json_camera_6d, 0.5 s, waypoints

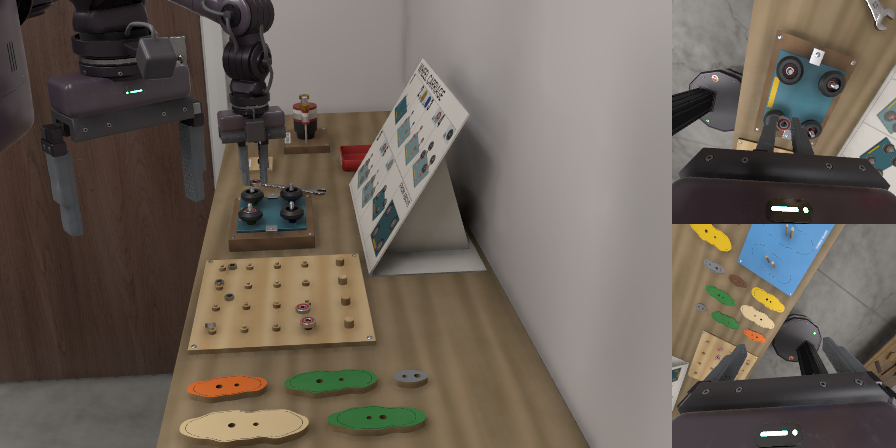R -182 -19 712, 2 92 39, -77 26 -59, 110. L -145 -84 1397, 2 92 39, 96 -12 24, 20. Base. Camera 571, -2 -92 -39
{"right": {"position": [-0.182, -0.019, 0.712], "rotation": [0.643, 0.288, -0.710, -0.765, 0.265, -0.586], "gripper": 0.110}, "left": {"position": [-0.145, -0.084, 1.397], "rotation": [-0.264, -0.369, 0.891, 0.964, -0.121, 0.235], "gripper": 0.020}, "base": [0.000, 0.000, 0.000]}

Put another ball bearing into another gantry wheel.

{"right": {"position": [-0.182, -0.020, 0.712], "rotation": [0.643, 0.288, -0.709, -0.765, 0.265, -0.586], "gripper": 0.110}, "left": {"position": [-0.159, -0.096, 1.465], "rotation": [-0.264, -0.374, 0.889, 0.964, -0.122, 0.235], "gripper": 0.014}, "base": [0.000, 0.000, 0.000]}
